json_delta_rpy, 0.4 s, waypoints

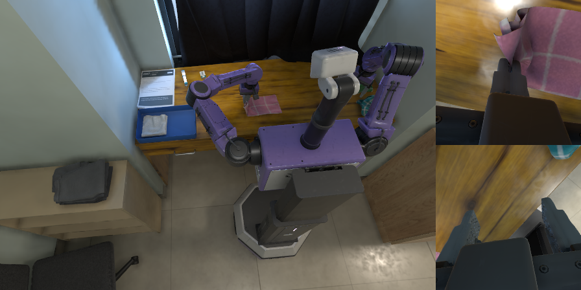R 443 -395 163, 0 0 -100, -71 -71 0, 80. L 512 142 72, 0 12 -99, 0 -99 -12, 2. Base. Camera -342 318 1179, 47 0 -88, -8 -100 -4

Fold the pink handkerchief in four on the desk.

{"right": {"position": {"x": 0.0, "y": 0.5, "z": 0.2}}, "left": {"position": {"x": -0.1, "y": -57.4, "z": 3.0}, "rotation": {"roll": 14.5, "pitch": 0.2, "yaw": -0.5}, "grip": 0.05}, "base": {"forward": 0.2, "left": 0.0, "turn_left": 0.0}}
